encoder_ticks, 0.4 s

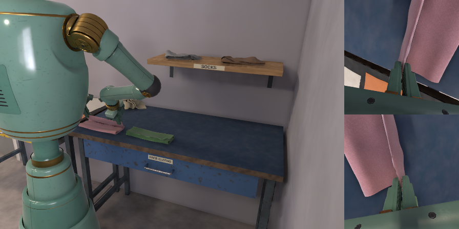R joints 46 28 -90 99 39 -79 19, 415 -88 833, 46 7 -88, 89 -3 46, 5. L joints 55 34 -101 100 41 -71 18, 425 130 833, 45 -6 -89, -89 3 -45, 5. Torso joints 440. Base. Camera -701 -826 1390, 87 34 -36, 37 -93 2
2567,2372,1025,3172,2488,1149,2262,5,2678,2431,900,3185,2514,1237,2252,5,440,0,0,2048

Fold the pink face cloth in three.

2481,2375,996,3184,2238,1149,2372,5,2582,2437,888,3204,2265,1192,2386,5,441,0,0,2048
